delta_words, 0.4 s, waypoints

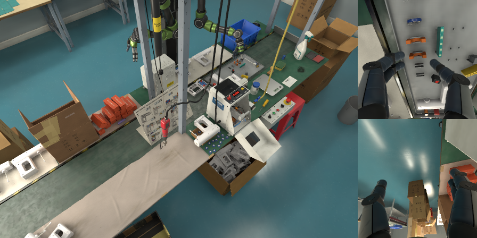R -390 1257 1548, -26 95 -17, 53 0 -85, 126, tips 0 -75 146, 12 74 147, -12 74 147. L 533 1443 1714, -1 100 1, 47 2 -88, 52, tips 0 35 146, 12 -34 147, -12 -34 146. Base. Camera 2251, 0 81 58, 100 0 0

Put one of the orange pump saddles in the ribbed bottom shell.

R right 0t500500500i500500500m500500500 L right 1 down 34 tipaway 0t500500500i500500500m500500501 B500500500
